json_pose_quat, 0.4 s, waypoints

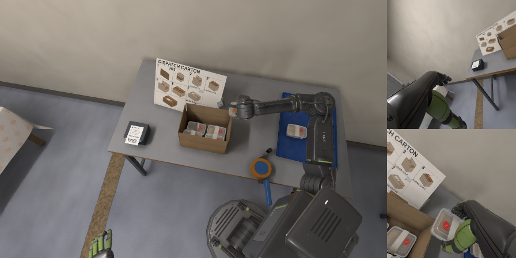R 493 -349 1062, 2 -6 -100, 44 -89 6, 69, tips 14 5 124, 21 88 126, 4 89 125, -12 90 121, -28 85 109. L 467 443 1122, 37 -18 -91, -83 38 -41, 96, tips 15 13 123, 21 -105 124, 4 -106 125, -13 -107 122, -28 -104 102. Base. Camera 293 207 1977, 29 -32 -90, -74 -67 0
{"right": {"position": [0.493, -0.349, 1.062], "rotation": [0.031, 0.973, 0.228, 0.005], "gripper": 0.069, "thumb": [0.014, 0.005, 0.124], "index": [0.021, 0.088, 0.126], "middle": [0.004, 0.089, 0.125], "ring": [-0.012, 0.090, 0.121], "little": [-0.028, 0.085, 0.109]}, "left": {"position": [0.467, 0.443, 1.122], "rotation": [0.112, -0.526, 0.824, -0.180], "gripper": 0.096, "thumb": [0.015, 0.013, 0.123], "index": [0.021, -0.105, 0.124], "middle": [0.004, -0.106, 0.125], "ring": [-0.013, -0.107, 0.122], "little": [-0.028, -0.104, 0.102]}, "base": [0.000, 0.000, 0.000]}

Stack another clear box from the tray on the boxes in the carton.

{"right": {"position": [0.555, -0.265, 1.065], "rotation": [0.041, 0.972, 0.233, 0.009], "gripper": 0.054, "thumb": [0.014, 0.027, 0.123], "index": [0.021, 0.077, 0.126], "middle": [0.005, 0.082, 0.125], "ring": [-0.011, 0.086, 0.121]}, "left": {"position": [0.467, 0.444, 1.122], "rotation": [0.112, -0.525, 0.824, -0.181], "thumb": [0.015, 0.012, 0.123]}}
